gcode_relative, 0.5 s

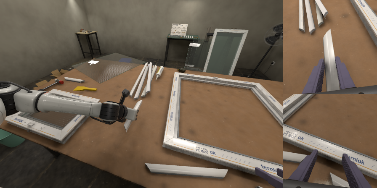R 406 -369 125, 69 18 -71, 25 -97 0, 64. L 547 199 107, 69 -3 -72, -4 -100 0, 29. Base. Head 17 38. Camera 153 26 572, 75 23 -61, 30 -96 0

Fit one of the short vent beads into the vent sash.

T2 G91 G1 X-26.7 Y136.0 Z5.6 A0.4 B1.0 C0.7 S0.0
